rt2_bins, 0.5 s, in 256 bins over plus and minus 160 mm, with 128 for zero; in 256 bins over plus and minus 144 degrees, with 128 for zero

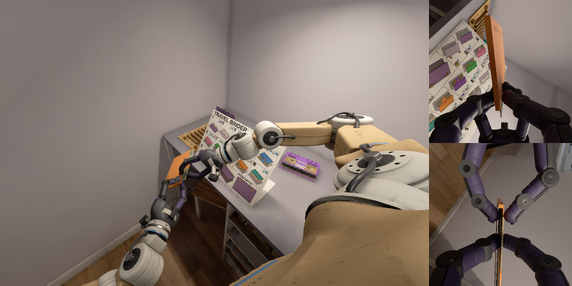R 430 -215 232, 54 65 -53, 40 36 84, 0, tips 0 -5 145, 0 6 146. L 410 -183 230, 65 -75 -7, 45 31 84, 4, tips 0 10 145, 0 -11 146. Base. Head -40 39. Camera 80 -59 669, 59 -50 -63, -65 -76 0

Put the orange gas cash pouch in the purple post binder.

0 129 125 128 128 128 128 255 128 128 128 128 128 128 127 129 128 128 128 128 205 128 133 128 128 124 128 128 128 128 128 128
